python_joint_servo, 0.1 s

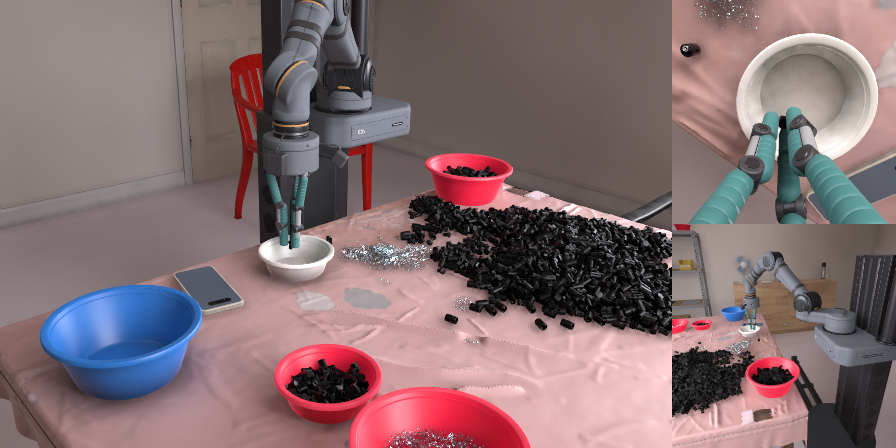R joints 38 19 44 84 -16 60 19, 423 -460 773, 0 -1 -100, 100 -3 0, 10. Torso joints 626. Base. Camera 1308 -1152 1259, -69 62 -38, 67 74 2
arm.servo_j([0.657, 0.331, 0.775, 1.458, -0.287, 1.049, 0.336])
arm.gripper.move(0.010)
torso.move(0.626)
base.move(0.000, 0.000, 0.000)

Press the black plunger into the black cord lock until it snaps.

arm.servo_j([0.620, 0.358, 0.669, 1.567, -0.287, 1.046, 0.366])
arm.gripper.move(0.000)
